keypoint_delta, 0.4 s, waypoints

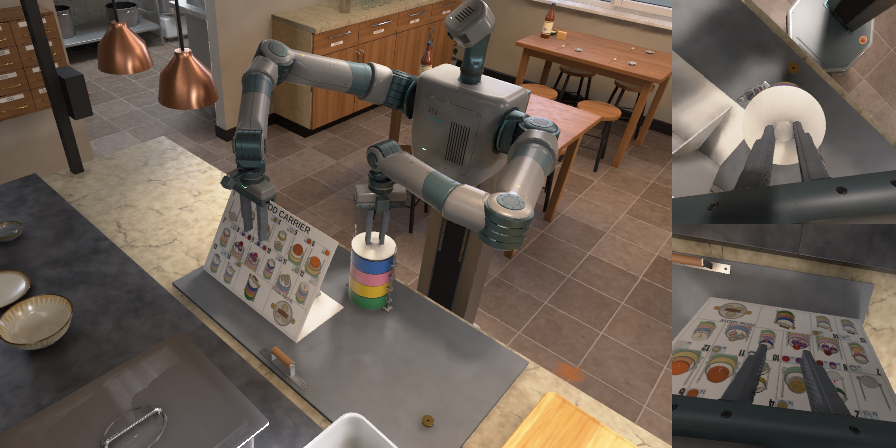R -181 853 1127, 0 100 0, -73 0 68, 49. L 143 872 1134, 0 100 1, 99 0 12, 26. Base. Camera 1102, 3 59 81, 100 -4 0

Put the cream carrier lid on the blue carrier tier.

R500500500 L501505499512501502486501499 B500500500
